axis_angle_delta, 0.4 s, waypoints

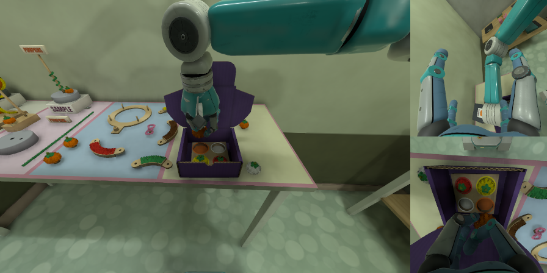R 445 3 872, 11 -9 -99, 69 73 1, 37, tips 0 -7 123, -17 0 79, 0 43 123, -32 0 123. L 342 -7 1260, 26 -89 -38, -96 -28 1, 126, tips 0 73 123, 73 0 123, 0 -73 123, -73 0 123. Base. Head 0 40. Camera 161 0 1094, 76 0 -64, 0 -100 0

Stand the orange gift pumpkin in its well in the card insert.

right position: 0.0 0.0 -1.1; rotation: -0.08 0.30 -0.95 0.6; gripper: 2.3; thumb: 0.0 0.5 -0.3; index: 0.0 0.0 0.0; middle: 0.0 -0.9 -0.1; ring: 0.0 0.0 0.0
left position: 0.0 0.0 0.0
base: 0.0 0.0 0.0
head: 0.0 -0.1
